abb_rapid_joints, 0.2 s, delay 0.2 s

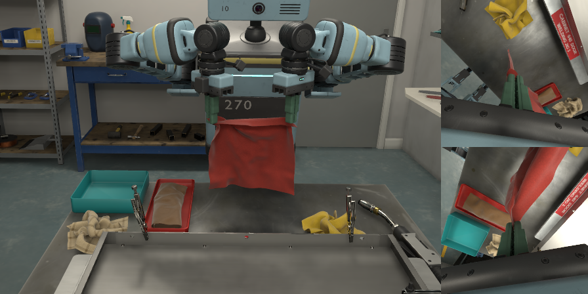R joints 132 28 -89 91 -72 100 -70, 492 -123 305, 0 0 -100, 70 71 0, 2. L joints 131 23 -86 89 -72 101 -67, 487 84 309, 0 0 -100, 70 -72 0, 2. Torso joints 447. Base. Camera 1607 -66 659, -93 -3 -36, -3 100 1
T_ROB_R: MoveAbsJ [131.9,28.3,-88.7,91.4,-71.8,100.1,-70.3], vmax, fine, tool0;
T_ROB_R: g_MoveTo 2.5;
T_ROB_L: MoveAbsJ [131.0,22.7,-86.4,88.9,-72.4,100.9,-67.1], vmax, fine, tool0;
T_ROB_L: g_MoveTo 2.3;
Set_torso [447.3];
Set_base [0.0,0.0,0.0];

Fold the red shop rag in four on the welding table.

T_ROB_R: MoveAbsJ [132.0,28.2,-88.7,91.4,-71.8,100.2,-70.2], vmax, fine, tool0;
T_ROB_R: g_MoveTo 0.0;
T_ROB_L: MoveAbsJ [130.9,22.8,-86.5,89.0,-72.6,100.9,-67.3], vmax, fine, tool0;
T_ROB_L: g_MoveTo 5.2;
Set_base [0.0,-0.1,0.0];
